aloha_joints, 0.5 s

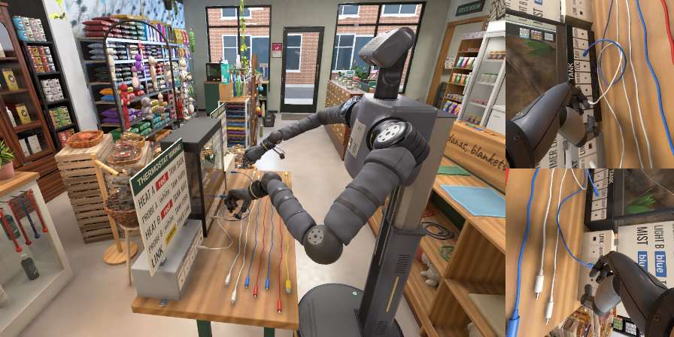R joints 34 72 -56 105 39 -28 -14, 561 -384 956, 49 -38 -78, 62 79 0, 7, tips 18 31 106, 18 63 108, 7 44 74, -10 40 65, -22 39 59. L joints 43 33 -66 109 9 -67 7, 563 99 957, 49 39 -78, -62 79 0, 8, tips 18 -31 106, 18 -63 108, 6 -43 74, -10 -40 66, -22 -39 59. Torso joints 799. Base. Camera 388 901 1526, 10 -91 -41, -99 -11 0
[0.746, 0.575, -1.160, 1.910, 0.150, -1.172, 0.127, 0.08, 0.018, -0.031, 0.106, 0.018, -0.063, 0.108, 0.006, -0.043, 0.074, -0.010, -0.040, 0.066, -0.022, -0.039, 0.059, 0.588, 1.254, -0.972, 1.824, 0.682, -0.490, -0.241, 0.08, 0.018, 0.031, 0.106, 0.018, 0.063, 0.108, 0.007, 0.044, 0.074, -0.010, 0.040, 0.065, -0.022, 0.039, 0.059, 0.799, 0.000, 0.000, 0.000]

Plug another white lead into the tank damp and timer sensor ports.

[0.650, 0.668, -1.063, 1.958, 0.036, -1.365, 0.331, 0.08, 0.018, -0.031, 0.106, 0.018, -0.063, 0.108, 0.006, -0.043, 0.074, -0.010, -0.040, 0.066, -0.021, -0.039, 0.058, 0.445, 1.177, -0.818, 1.892, 0.311, -0.814, 0.224, 0.07, 0.018, 0.031, 0.106, 0.018, 0.063, 0.108, 0.007, 0.043, 0.074, -0.010, 0.040, 0.066, -0.021, 0.039, 0.059, 0.799, 0.000, 0.000, 0.000]
